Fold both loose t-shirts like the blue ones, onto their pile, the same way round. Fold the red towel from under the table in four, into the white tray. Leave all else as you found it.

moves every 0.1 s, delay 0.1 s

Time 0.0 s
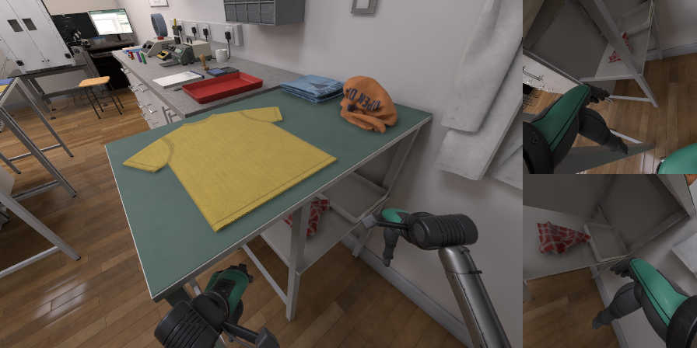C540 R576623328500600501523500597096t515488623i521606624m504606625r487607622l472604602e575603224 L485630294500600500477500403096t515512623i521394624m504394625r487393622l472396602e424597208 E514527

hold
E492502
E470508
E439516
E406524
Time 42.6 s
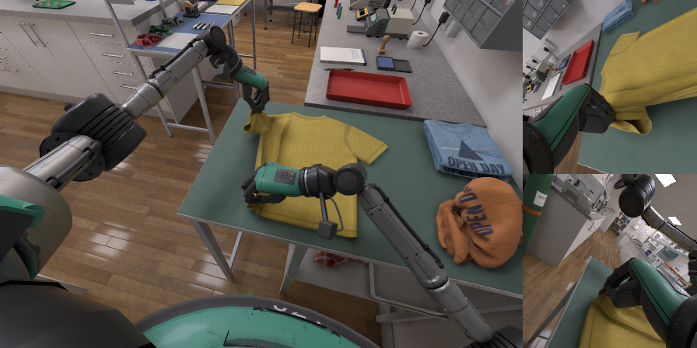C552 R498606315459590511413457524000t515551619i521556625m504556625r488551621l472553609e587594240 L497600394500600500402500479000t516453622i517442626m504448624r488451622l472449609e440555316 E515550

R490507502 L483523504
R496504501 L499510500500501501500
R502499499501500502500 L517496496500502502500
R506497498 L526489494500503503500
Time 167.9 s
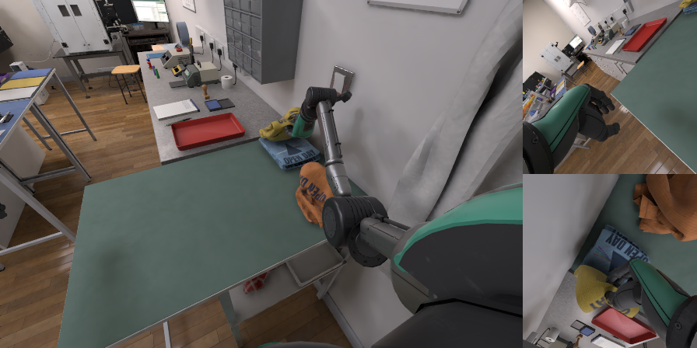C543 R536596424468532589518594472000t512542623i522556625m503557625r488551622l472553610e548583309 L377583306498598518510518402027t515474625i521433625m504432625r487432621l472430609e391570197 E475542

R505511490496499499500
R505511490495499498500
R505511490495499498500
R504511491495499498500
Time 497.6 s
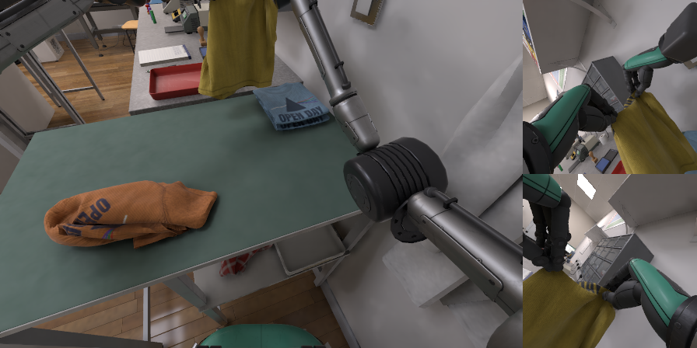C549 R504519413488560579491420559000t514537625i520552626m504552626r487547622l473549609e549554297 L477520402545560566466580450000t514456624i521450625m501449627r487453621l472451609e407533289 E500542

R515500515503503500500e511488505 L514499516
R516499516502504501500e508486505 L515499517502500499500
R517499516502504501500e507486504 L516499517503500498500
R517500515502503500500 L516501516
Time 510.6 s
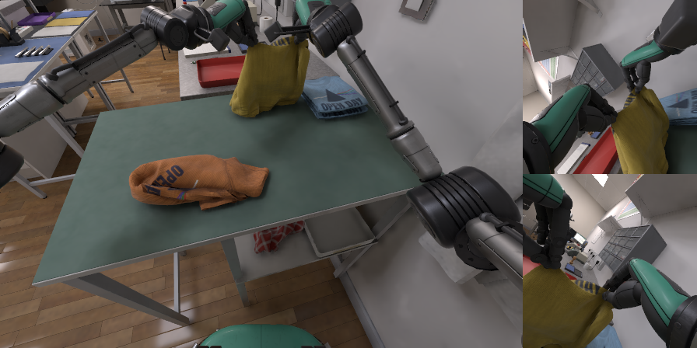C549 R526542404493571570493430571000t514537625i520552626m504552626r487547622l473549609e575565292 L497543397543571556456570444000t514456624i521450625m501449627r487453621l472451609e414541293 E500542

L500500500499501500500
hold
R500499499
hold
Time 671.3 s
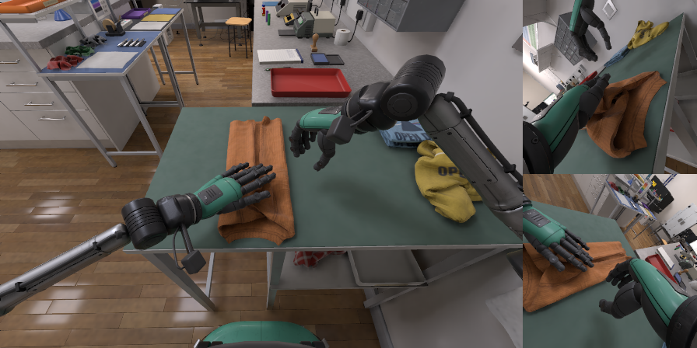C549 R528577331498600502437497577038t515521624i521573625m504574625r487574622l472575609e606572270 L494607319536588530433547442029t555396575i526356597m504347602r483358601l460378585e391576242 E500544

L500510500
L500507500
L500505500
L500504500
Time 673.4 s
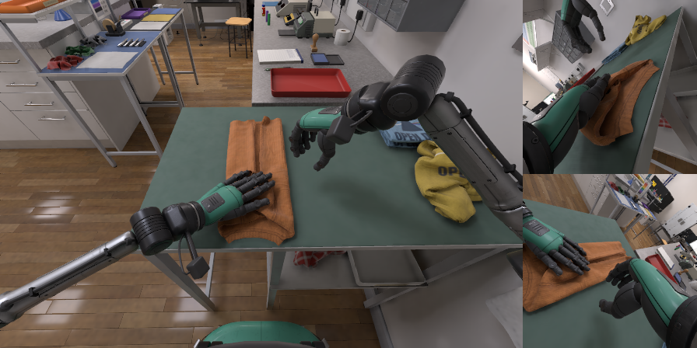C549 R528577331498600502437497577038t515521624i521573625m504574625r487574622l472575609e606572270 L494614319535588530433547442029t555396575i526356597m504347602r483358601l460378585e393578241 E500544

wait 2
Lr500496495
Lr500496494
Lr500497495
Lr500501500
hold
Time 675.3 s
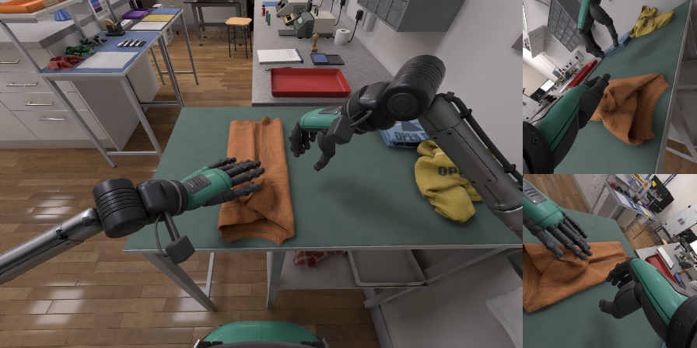C549 R528577331498600502437497577038t515521624i521573625m504574625r487574622l472575609e606572270 L486597316521596521434529431029t555396575i526356597m504347602r482359602l460378585e388570244 E500544

hold
hold
hold
R501496499 L500497500
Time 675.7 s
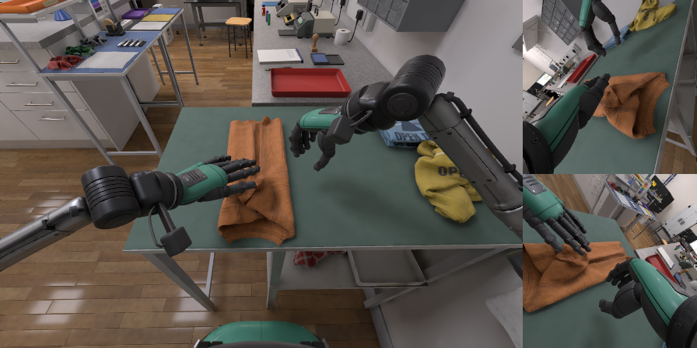C549 R528577331498600502437497577038t515521624i521573625m504574625r487574622l472575609e606572270 L484595315517597518434524429029t555396575i526356597m504347602r483358601l460378585e388569247 E500544

R501489499501500500500e502488498 L500489500e501491499
R500480499e501478497 L500480500e502483497
R500474499e499473497 L500475499501500500500e503479497
R500476499e499475498 L500476499e503481497
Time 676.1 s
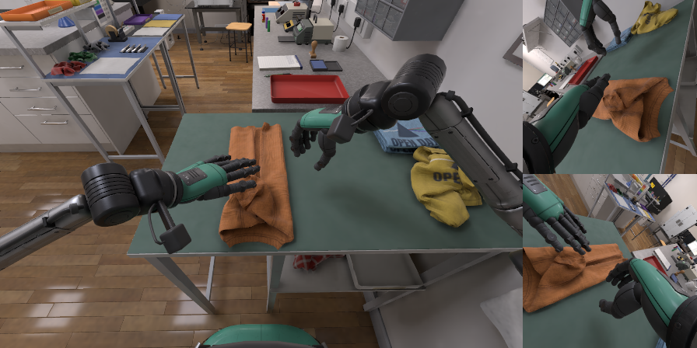C548 R529576332498600503437496577038t515521624i521573625m504574625r487574622l472575609e606573271 L484594317517597518434524429029t555396575i526356597m504347602r483358601l460378585e388571248 E500544

R500479500e499477498 L500478500e503482498
R500484501e499479496 L500484501e503483497
R500492501499500500500e500485495 L500492501499500500500e503487495
R500499500 L500498500
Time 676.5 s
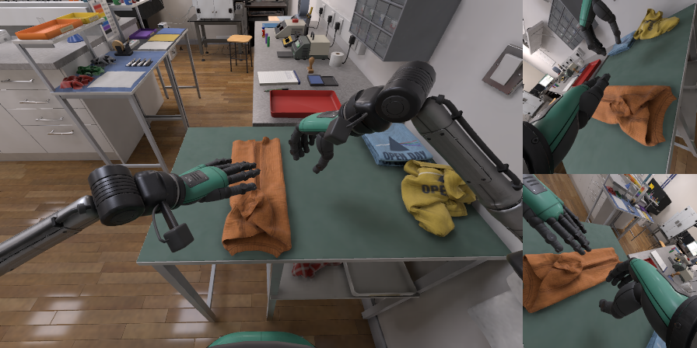C546 R529578336498600502436497577038t515521624i521573625m504574625r487574622l472575609e606572273 L484596320517597518434524429029t555396575i526356597m504347602r483358601l460378585e389572249 E500544

hold
hold
R500498501
Li500498498r499496495
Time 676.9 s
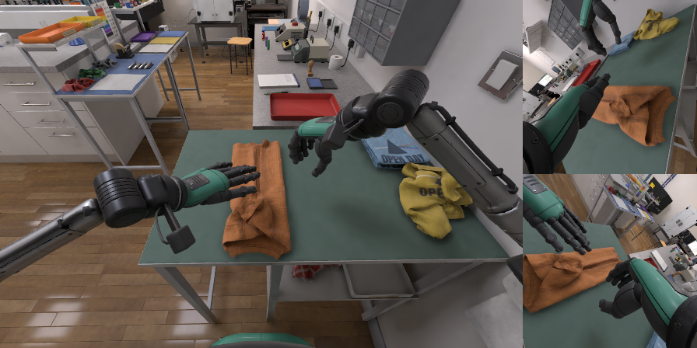C546 R529579336498600502436497577038t515521624i521573625m504574625r487574622l472575609e606572272 L484597320517597518434524429029t555396575i526356597m504347602r483358601l460378585e390572249 E500544

Lt505503501i500501500
Lt520522513i498510510m500507507r500497497
Lt520550531i497519517m500519515r502509508l502502503
Lt496577544i496526519m500532519r504524518l506510511
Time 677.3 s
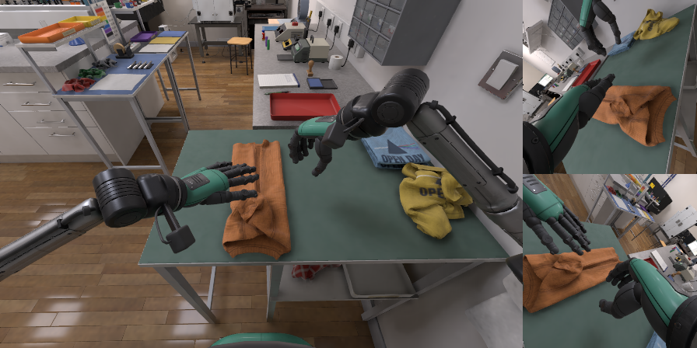C546 R529579336498600502436497577038t515521624i521573625m504574625r487574622l472575609e606572273 L484596320517597518434524429035t568408582i525364606m504351607r482356599l460378585e389572249 E500544

Lt452589537i497524514m500538515r504525517l509515515
Lt442569519i498516508m500527508r503524512l510517514
Lt457538503r502516506l506509507
Lt482516497
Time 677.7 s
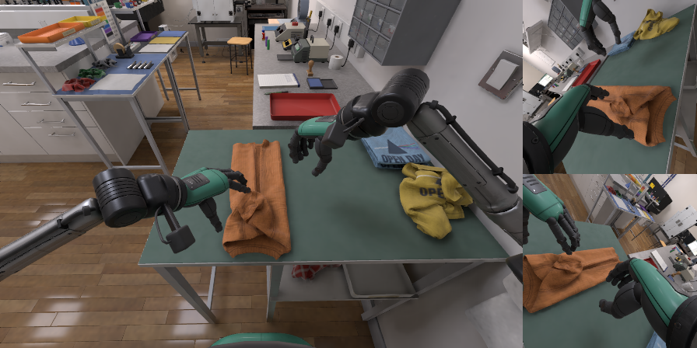C546 R529579336498600502436497577038t515521624i521573625m504574625r487574622l472575609e606572273 L484597320517597518434524429095t527503626i521393624m504392625r487387620l471394601e389572249 E500544

Lt493506498
Re495506500
Re486516499
Re480522498
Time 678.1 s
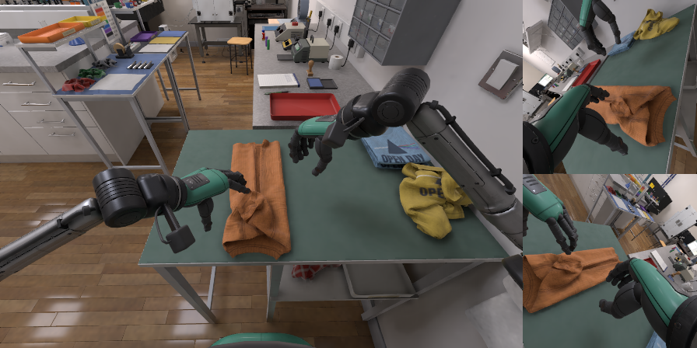C546 R529578336498600502437497577038t515521624i521573625m504574625r487574622l472575609e605573273 L484596320517597518434524429096t515512623i521394624m504393625r488393622l472395602e389572249 E500544

R499499500e477522498
Re480517498
hold
hold
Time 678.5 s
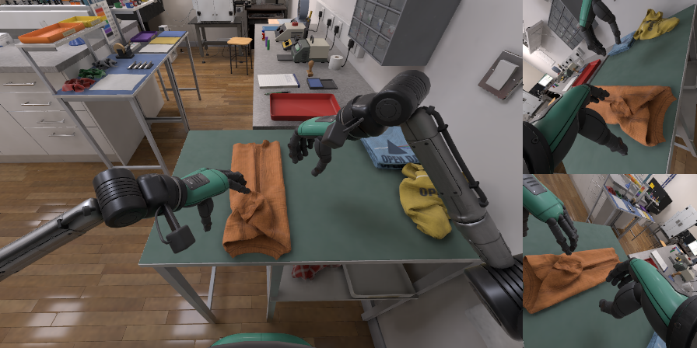C546 R528579336497600502437496577038t515521624i521573625m504574625r487574622l472575609e596582272 L484597320517597518434524429096t515512623i521394624m504393625r488393622l472395602e390572249 E500544

hold
R496514487t500499500i500501500m500501500r500501500l500502500 L500503495498498502500t500495501i500505501m500505500r500505500l500504502
R491528475500501500500 L500507491496496503500t500490501i500510501m500511500r500511500l500508504
R490533470500502500500 L500509488495495504500t500488501i500512501m500512500r500512500l500508504
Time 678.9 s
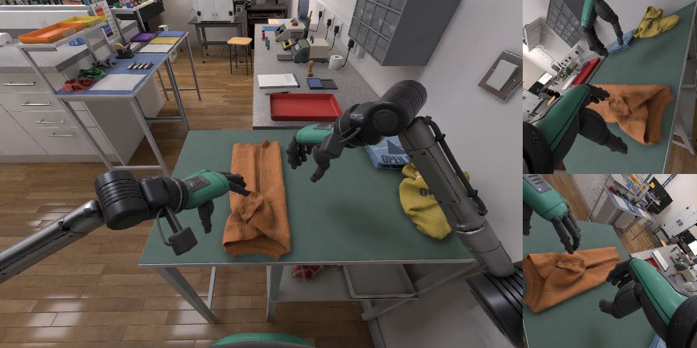C546 R527585330498600502437497578039t515520624i521574625m504574625r487574622l472577610e597585266 L484598318514598515436521426093t515507624i521400625m504399625r488399622l472400604e390573249 E500544

R490532470 L499508488496495504500t500487500i500512500m500512500r500512500
R489533471500502500500 L499508489496495504500t500487500i500512500m500512500r500512500l500505503
R490532472 L499509490495496504500t500487500i500511500m500512500r500512500l501509503
R491528475 L500512490495497504500t500486500i500512500m500512500r500512500
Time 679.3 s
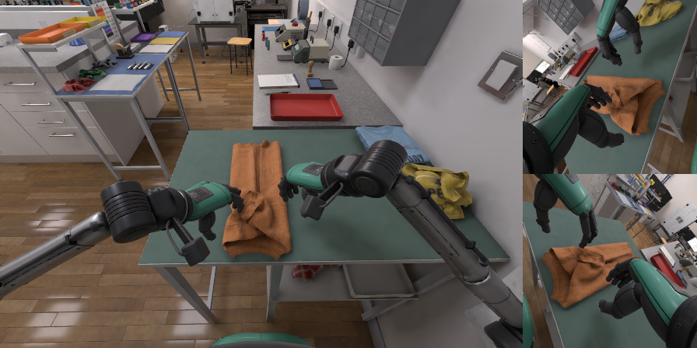C546 R523598320498600503439497579040t515520624i521574625m504575625r487574622l472577609e599589257 L483602313508599510440513421065t515493624i521414625m504412625r488413622l472406607e391575249 E500544

R492524478 L501515490496497503500t500495500i500506500r500507500l500510501
R493523479 L501516491497497503500t500493500i500503500m500501500r500505500l499507499
R494521480 L501516491497498503500t500501500i500502500m500502500l499500499
R496512488 L500509495t500497500i500504500m500504500r500503500l500498499
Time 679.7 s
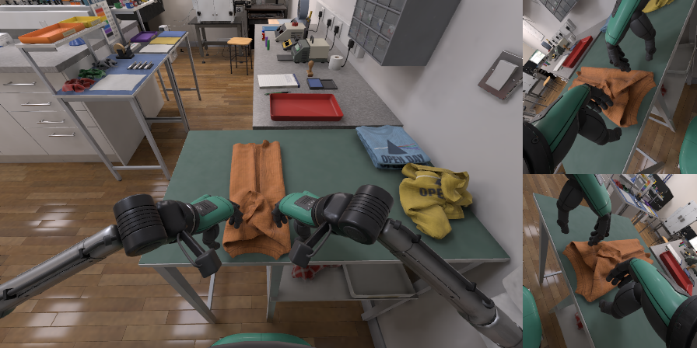C546 R519608310498600503439497579040t515520624i521574625m504575625r487574622l472577609e601591246 L483609309503600504443505418046t515483624i521422625m504421625r488422622l473420610e393578248 E500544

R499504496 L500503498499500500500t500493499i500505499m500504499l500503500
Lt501481496i500510498m500506498l500506500
Lt500499500i500501500m500501500l500503500
Lt500506501i500497501l500502500
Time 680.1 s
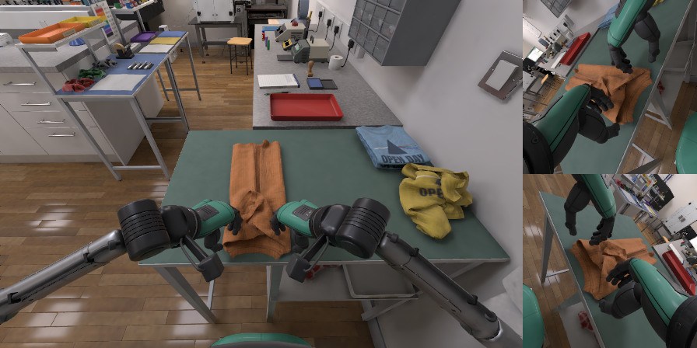C546 R519610308498600502439497579040t515520624i521574625m504575625r487574622l472577609e601591243 L483610308502600503443504418027t516471622i521430624m504427624r488425622l472422609e394579247 E500544

hold
R500504499 L499504499i500498500
R500512498 L498512497
R501515498 L498515497
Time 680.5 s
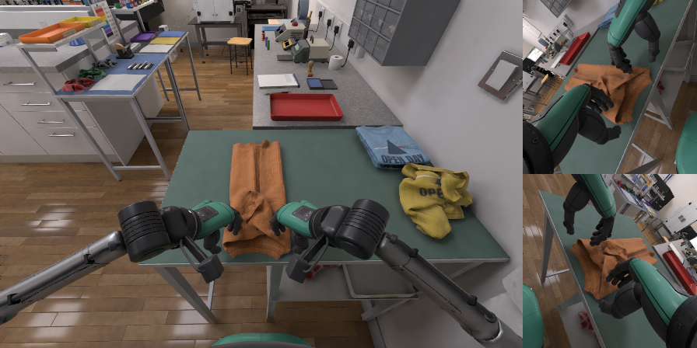C546 R519612307498600502439497579040t515520624i521574625m504575625r487575622l472577609e602591242 L483612308502600503443504418040t515480624i521426625m504426625r488425622l472423609e394578247 E500544

R501512498 L499512499
R500509499 L500509500
R500507500 L500508500
R500506500 L500506499
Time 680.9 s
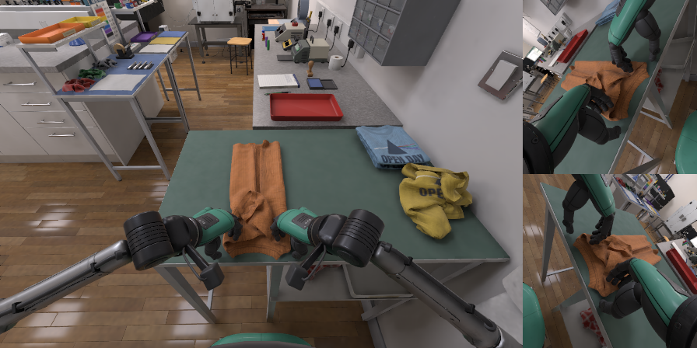C546 R519617307498600502439497579040t515520624i521574625m504575625r487574622l472577609e602591240 L482617307502600503443504418040t515481624i521426625m504425625r488425622l472423609e393579245 E500544

L500503499
R500502500500500499500m500500501 L500501500
hold
Lm500501500r499501500
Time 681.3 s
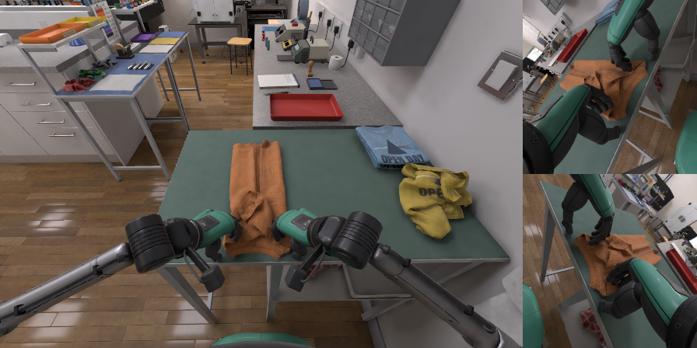C546 R519618307498600503439496579039t515520624i521574625m504574625r487574622l472577609e602591239 L482618307502600503443504418040t515481624i521425625m504425625r488425622l472423609e393579244 E500544

Ri500501501m500501501
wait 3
Li500501501
Rt500501500i500499500m500499500r500499499l500498500 Lt500498500i500502500m500502500r500502500l500502500
Rt501504500i500497500r500493499l500493500 L500501501t500496500i500501500m500501500r500505500l500505500
Rt500501500m500498500r500497500l500499500 Lt500491499i500504499m500502500r500505500l500505500
R500502501t500502500m500499500r500496500l500496500 L500501501t499500500i500501500m500501500r500502500l500502500
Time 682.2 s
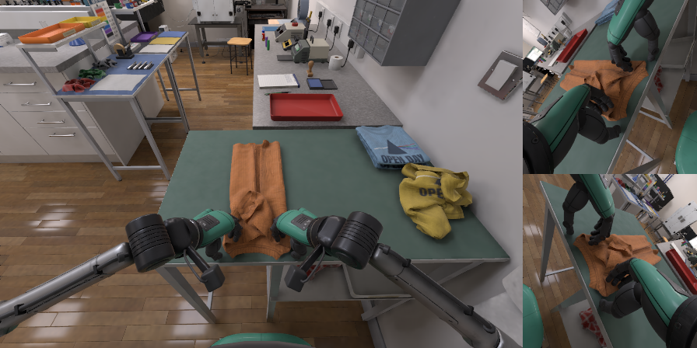C546 R519617307498600504439496579036t515522624i521573626m504573625r487571621l472573610e602591239 L483618307502600503443504418037t515478624i521427625m504426625r487429622l472427609e393579244 E500544

Rt501508499i500494499m500497500r500497500l500496500 L501501502t500494499i500504500m500502500r500503500l500503500
R500502501t500503500i500496499m500496500r500498500l500497500 Lt500500501i500501500r500501500l500501500
Rt500503500i500496499m500499500r500497500l501496500 L501500502t500497500i500504500m500504500r500503500l500503500
R500502500t501512497i500491498m500496499r500497500l501497500 Li500504500m500504500
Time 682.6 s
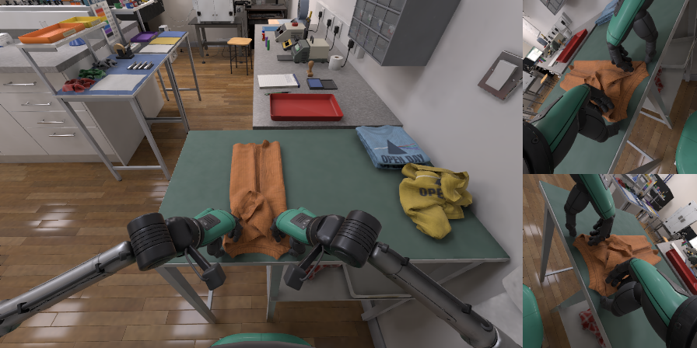C546 R518618308498600503439496579028t516526624i521569625m504570625r487568621l472570610e602591240 L483618308502600503443504418030t515474624i521429625m504429625r487431622l472430610e394579245 E500544

R500502500t502524492i499485496m500493498r500497500l500497500 L501501502t500496500i500504500m500504500r500504500l500504500
R499502501t502526491i499484496m500491498r500497500l500498500 Li500505500m500504500
Ri499489497m501492498r500497500l500497500 L500501501t500497500i500505500m500504500r500505500l500505500
Ri500490498m501494499r500496500l500496500 L500501501t500496500i500505500m500504500
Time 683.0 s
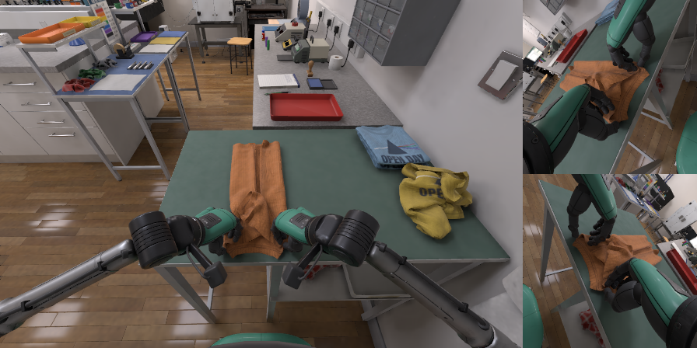C546 R518618308498600503439496579002t516544619i520559623m504564623r487564621l472566610e601592240 L483618308502600503443504418022t515471624i521433625m504433625r487435622l472433610e394580245 E500544

R500501501t502512495i500489497m500494499r500496500l500496500 L500501501i500506500m500504500r500505500l501504500
Rt502514494i500488496m500494499r500496500l500496500 L501501501t500496500i500506499m500504500
R499501501t502515493i499487496m500494499r500496500l500496500 L501501501t500496500i500507499m500504500r500504500l500504500
Rt502516493m500494499 L500501501t500496500m500504500
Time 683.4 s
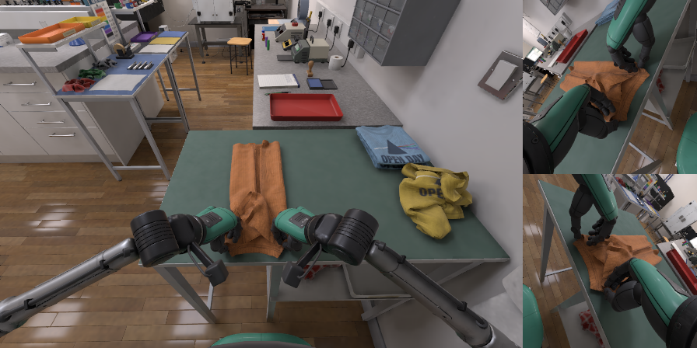C546 R518618308498600503439496579001t517544620i521558624m504561623r487559622l472561610e601592240 L484618309502600503443504418014t515467624i521439625m504437625r487441622l473438610e395580246 E500544

Ri499486495m500494498r500498500l500497500 L500501502t499496500i500505500m500504500r500505500l500505500
R500502501t502518492i500485495m500493498r500498500 Lt499495500i500505500m500504500r500506500l500506500
Rr500498500l500498500 L500501501t499495500i500505500m500505500r500506500l500506500
R500502501r500498500 L500501501t500494500i500506500m500505500r501506500l500506500
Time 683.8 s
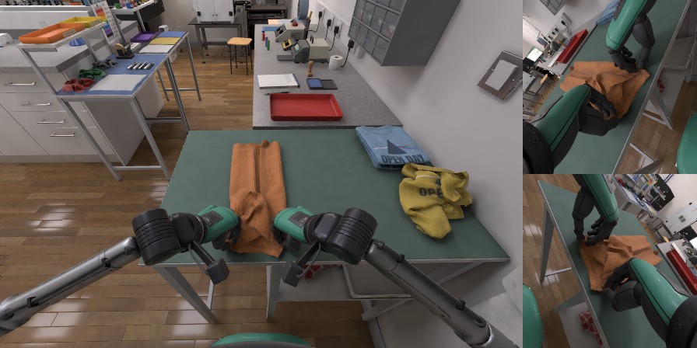C546 R518618309498600503439496579000t517543621i521558625m504559624r487556622l472558610e601592241 L484618310502600503443504418006t515463625i521444626m504441625r487446622l472445610e395581246 E500544

Rt502520491i499484494m501493498r500498500l500498500 Lt500494500i500506500m500505500r501506500l501506500
Rr500498500 Lt500492499i500507498m500506499
Lt500492499i499507498m500506500
Rt502521490i499483493m500492497r500498500l500498500 Lm500506500
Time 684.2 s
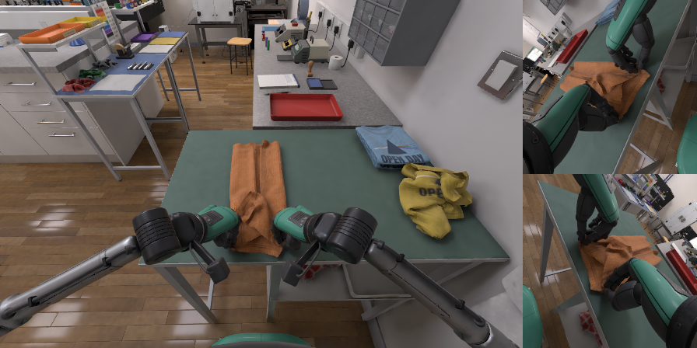C546 R518618309498600503439496579000t517543621i521557625m504558625r487553622l472556610e601592241 L484618310502600503443504418000t515460626i521452625m504446626r488453622l473451610e395581247 E500544

Lt500491497i499504498m500503498
Lt502478492i499511496m500507496
Rt502522490 Lt504467486i498516493m501510495
Lt505464483i497518491m501511495
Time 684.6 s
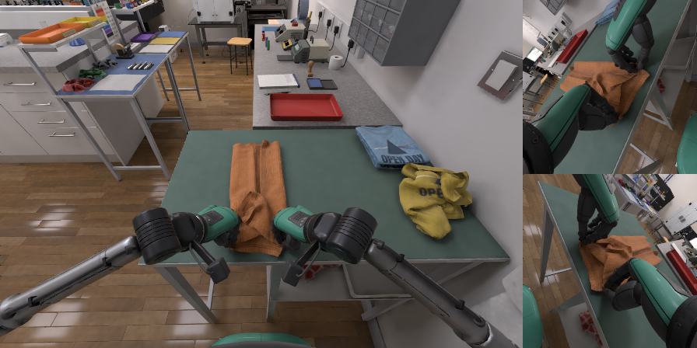C546 R517617309498600503439496579000t516543621i519558625m504558625r487552622l472554610e601592241 L484618310502600503443504418000t514456625i522452625m504446626r488453622l473451610e396581247 E500544

hold
Ri500482493m501492497
hold
R500502501r500499500
R501498502t503522489m500491496l500499500 L499497502
R501493502t503523489i501481492 L499492502
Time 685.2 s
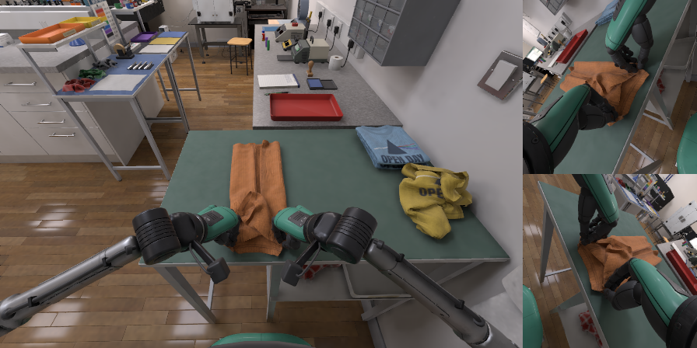C546 R517617309498600503439496579000t516543622i519558626m504558625r487552622l472554610e601592241 L484618310502600503443504418000t513455625i522452625m503446626r488453622l473451610e396581247 E500544

R501489502 L499489502
R500486502 L500487502
R501484503501500501500 L500484503501500500500
R501483505502500502500 L499482505502500499500
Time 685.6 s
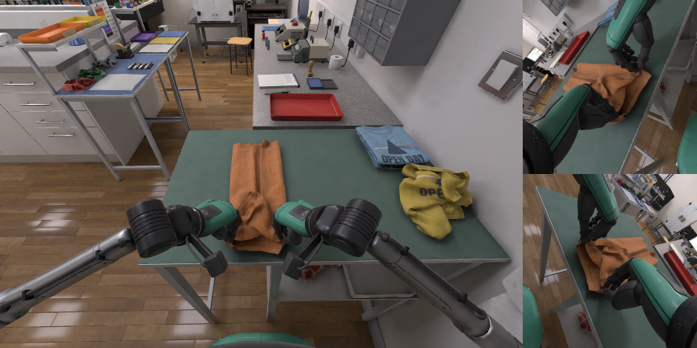C546 R518612310498600503439496579000t516543622i520558626m503557625r487551622l472553610e600592243 L484613310502600503443504418000t513453624i522452625m503446627r488453622l473451610e395580248 E500544

R501482506503500502500 L498481506503500498500
R501482505503500502500 L498482505503500498500
R501489503 L499488503
R501496501
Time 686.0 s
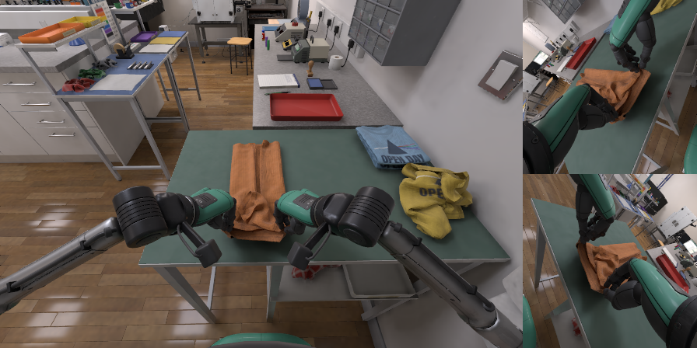C546 R518605312495600507439492579000t516543622i520558626m503557625r487551622l472553610e601591245 L483605313505600507443509418000t513453624i522452625m503446627r488453622l473451610e394578249 E500544

hold
hold
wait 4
Lt506470485
hold
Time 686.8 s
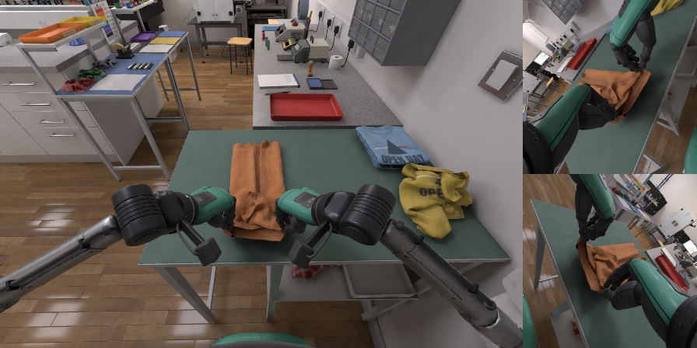C546 R518605312495600507439492579000t516543622i520558626m503557625r487551622l472553610e601591246 L483605313505600507444508418000t513452624i522453625m503445627r488453622l473451610e394578250 E500544

Li497516492
hold
Li497516492
Lt503508502i500497501m501502499r500496500l500496500
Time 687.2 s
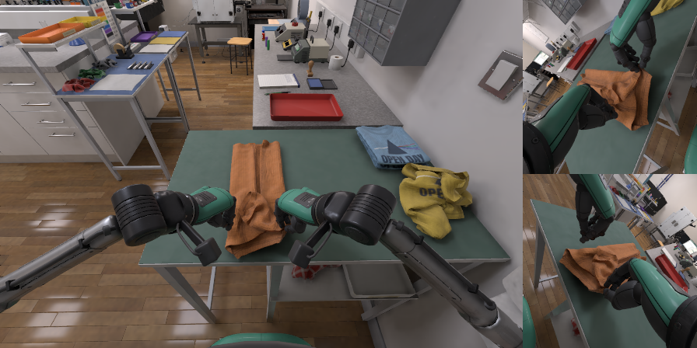C546 R518605312495600507439492579000t516543622i520558626m503557625r487551622l472553610e601591246 L483605313505600507443508418000t512448623i521453625m503447626r488453622l473451610e394578250 E500544

hold
hold
Lt503498498i500502499m500504498
Lt502500499i501500500m500503498
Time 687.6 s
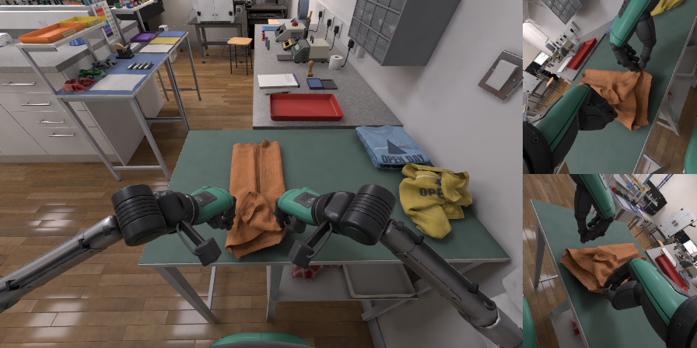C546 R518605312495600507439492579000t516543622i520558626m503557625r487551622l472553610e601591246 L483605313505600507443508418000t512451623i521452625m504446627r488449622l473448610e394578250 E500544

Lt502504500i501498501m500502499
Lt501503500i501498501m500502499
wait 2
Li501497501m500501500
R500502499 L500501498500502499500t501503500i501496501m499500500r499499500l500498500
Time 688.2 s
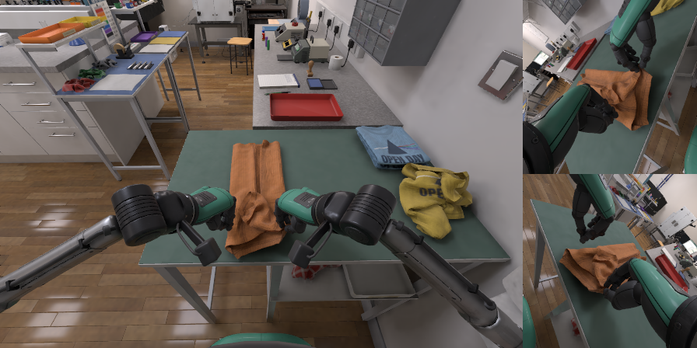C546 R518605312495600507439492579000t516543622i520558626m503557625r487551622l472553610e601591246 L483605313505600507443508418000t512453621i522453625m503447626r488449622l473448610e394578250 E500544

R502506497 L500503495501508499500t500512502i502489503m499491501r499492500l500494500
R504509496 L500505493502511499500t500524502i502478503m498480502r499480501l499484500
R503508497 L501507493501510499500t501527501i504473502m500476501r500478500l498480500
R502506498 L501507494500508499500t501519500i501482500m501486499r501485499l500485500
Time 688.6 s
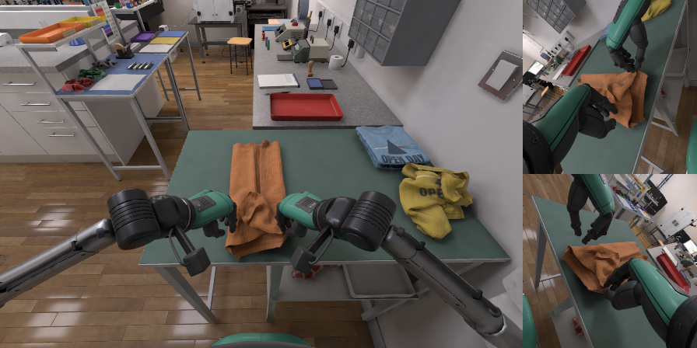C546 R519607311495600507439492579000t516543622i520558626m503557625r487551622l472553610e602591244 L483606311507599508435511425017t512469623i524439628m501434628r487436623l472437610e392575248 E500544

R501506498 L501507495500507500500i499488499m502495498r501493499l501491499
R501504499 L500506496500505500500t501503501i498497499l501496499
L500506497i497500499r500499500
L500506499500501500500i498501499m500501499
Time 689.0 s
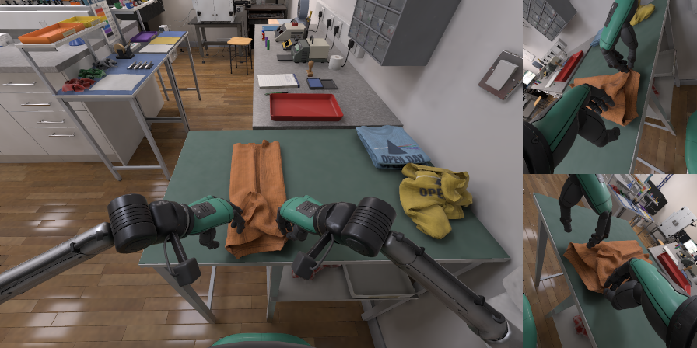C546 R520610310495600507439491579000t516543622i520558626m503557625r487551622l472553610e603590242 L484610309508599507428511431043t513482624i523425626m503424626r488425622l472424609e389573246 E500544

L501507500t501499500
L501508500t501499500
R500500500 L500511500m501500500
L500513500t501499500i499501499
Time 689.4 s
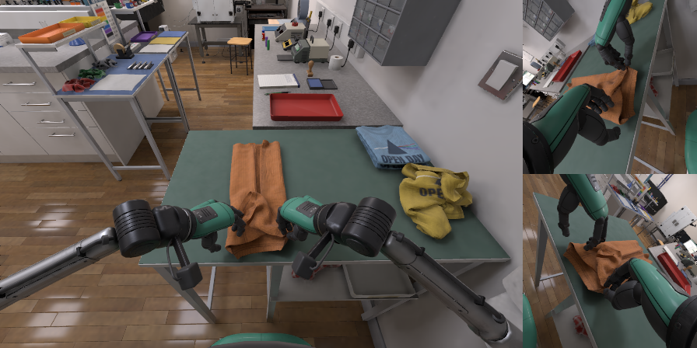C546 R520610310495600507439492579000t516543622i520558626m503557625r487551622l472553610e603590242 L484613309508599507428511432041t514482624i522425626m503426625r488425622l472424609e390574246 E500544

L500514500
L500511499t501499501i499500500
L500505500
L500501500
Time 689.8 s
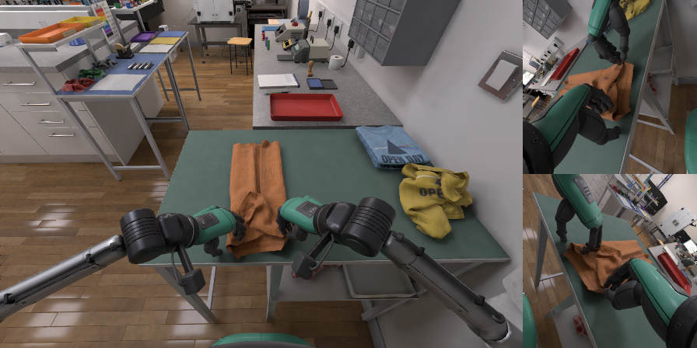C546 R520610310495600507439492579000t516543622i520558626m503557625r487551622l472553610e603590242 L484618309508599508428511432040t514481624i521426625m504425625r488425622l472424609e390575244 E500544

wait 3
Lt501498500i500502500m500502500r500502500l500502500
Lt501496499m500501500r500506500l500506500
Lt501491498i500505499m500502499
Lt501485497i500507499m500503499r500504500
Lt501483496i500509498m500505499r500502500
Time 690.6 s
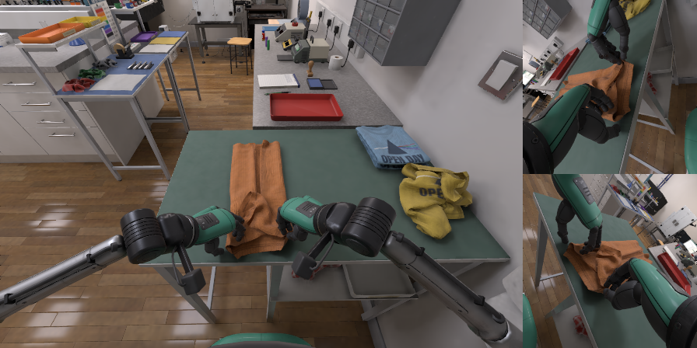C546 R520610310495600507439492579000t516543622i520558626m503557625r487551622l472553610e603590242 L484618309507599507428510432032t516475623i521429625m504427625r488430622l472429609e390575244 E500544

Lt501490498i500506499r500502500l500502500
Lt500497500m500503500r500503500l500503500
R500500500 Lm500503500r500504500l500504500
Lt500500501i500502500r500504500
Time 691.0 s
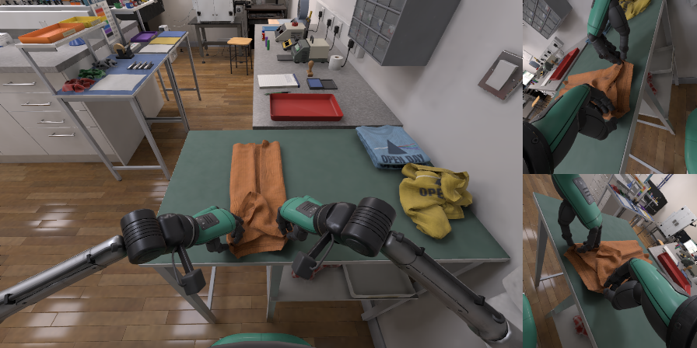C546 R520610310495600507439492579000t516543622i520558626m503557625r487551622l472553610e603590242 L484618309508599508428511432015t516463621i521436624m504431624r488433622l472432609e390575244 E500544

Lt500498500i500503500m500503500r500503500l501503500
Lt500496499i500503500m500503500r500503500
Lt500493498i500505499m500504499l500503500
Lt500493498i500505499m500504499r500503500
Lt501492498i500505499m500504500l500502500
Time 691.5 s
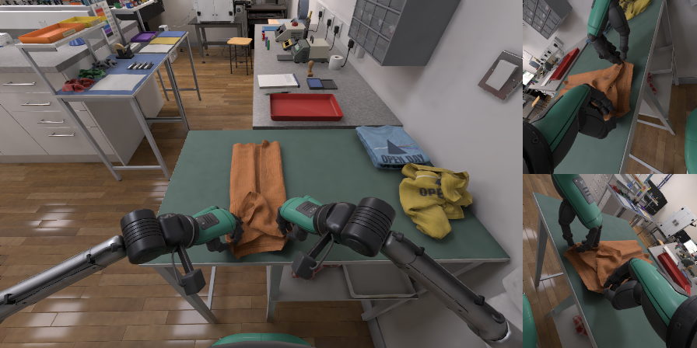C546 R520610310495600507439492579000t516543622i520558626m503557625r487551622l472553610e603590242 L484618309508599508428511432008t516460621i521439624m504435624r488437622l473435609e390575244 E500544

L499501500t501492498i500506499m500504500r500502500l500502500
Lt501489496i499508498m500505499r500502500l500502500
Lt501490496r500503500l500503500
Lm500505499r500503500l500503500
Li500509497
